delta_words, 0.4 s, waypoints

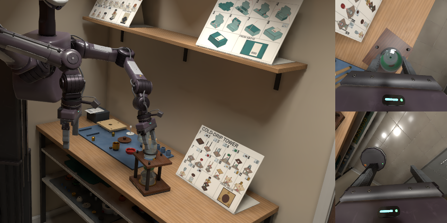R -290 581 1265, 0 100 0, -3 0 -100, 110. L -5 771 1686, 31 94 -16, -47 0 -88, 58. Base. Camera 997, 3 33 94, 100 -10 0

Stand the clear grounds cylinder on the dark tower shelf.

R right 0 tipaway 0 L left 1 down 10 close 10 B500500500
